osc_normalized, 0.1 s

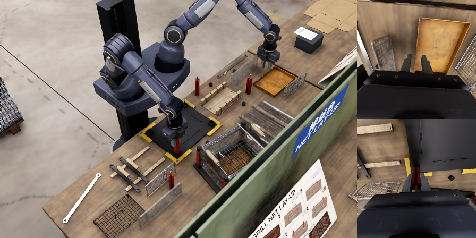R 466 -218 94, 0 0 -100, 0 100 0, 20. L 449 481 69, 0 0 -100, 100 -2 0, 26. Base. Camera 1244 -926 1430, -48 46 -75, 71 70 -4

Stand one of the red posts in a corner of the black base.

[0.000, 0.000, -0.007, 0.000, 0.000, 0.000, 1.00, -0.002, -0.003, -0.072, 0.000, 0.000, 0.000, 0.53, 0.000, 0.000, 0.000]
